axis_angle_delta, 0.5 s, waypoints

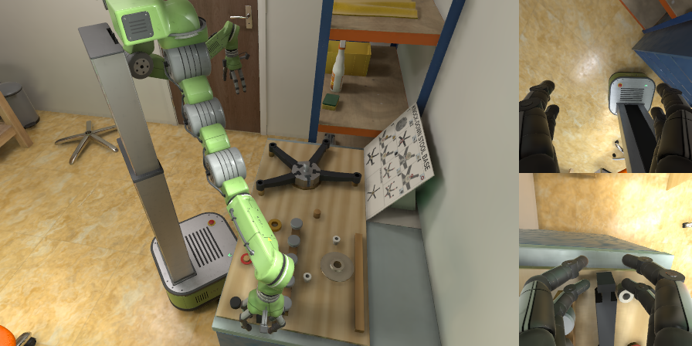R -1 -757 47, -17 -1 -99, -82 56 14, 43, tips 18 -30 146, 18 30 147, -18 30 146, -18 -30 147. L 427 274 164, 0 0 -100, 0 -100 0, 126, tips 18 74 147, 18 -74 147, -18 -74 147, -18 74 147. Base. Camera -169 -1098 991, 33 64 -70, 88 -48 -2

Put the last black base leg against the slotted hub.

right position: 1.0 2.1 4.0; rotation: -0.52 -0.85 0.01 5.7; thumb: 0.0 0.0 0.0; index: 0.0 0.1 0.0; middle: 0.0 0.0 0.0; ring: 0.0 0.1 0.0
left position: 0.0 0.0 0.0; index: 0.0 0.0 0.0; middle: 0.0 0.0 0.0
base: 0.0 0.0 0.0
